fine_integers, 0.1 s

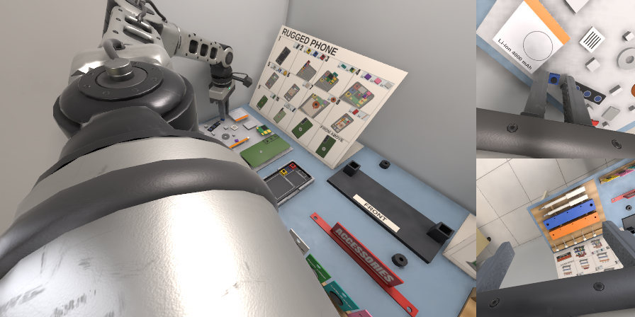R 273 -297 521, 0 0 -100, 0 100 0, 110. L 276 668 38, 1 0 -100, -71 -70 0, 19. Base. Head 66 49. Camera 71 71 506, 26 60 -76, 92 -40 0
27329,-29658,52109,9,31412,11,11000,27628,66786,3846,-28969,12059,-62,1900,0,0,0,11584,8569

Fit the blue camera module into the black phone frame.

27334,-29649,52108,9,31414,5,11000,27648,66828,3494,-28989,11995,-54,1900,3,1,0,11555,8564
